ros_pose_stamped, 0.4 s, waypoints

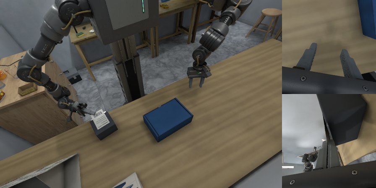R 262 -398 84, 76 64 -11, -13 -1 -99, 0. L 459 215 132, 12 -7 -99, -50 -86 0, 51. Base. Camera 834 -292 762, -61 24 -76, 48 87 -11
right_pose: {position: {x: 0.2617, y: -0.3982, z: 0.0841}, orientation: {x: -0.661, y: 0.341, z: -0.258, w: 0.617}}
right_gripper: {position: 0.0003}
left_pose: {position: {x: 0.4589, y: 0.2154, z: 0.1325}, orientation: {x: 0.963, y: -0.260, z: 0.066, w: 0.017}}
left_gripper: {position: 0.0505}
base: {forward: 0.0000, left: 0.0000, turn_left: 0.000}

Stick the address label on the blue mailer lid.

right_pose: {position: {x: 0.2608, y: -0.3990, z: 0.1570}, orientation: {x: -0.663, y: 0.343, z: -0.255, w: 0.614}}
right_gripper: {position: 0.0004}
left_pose: {position: {x: 0.4589, y: 0.2156, z: 0.1328}, orientation: {x: 0.963, y: -0.260, z: 0.066, w: 0.017}}
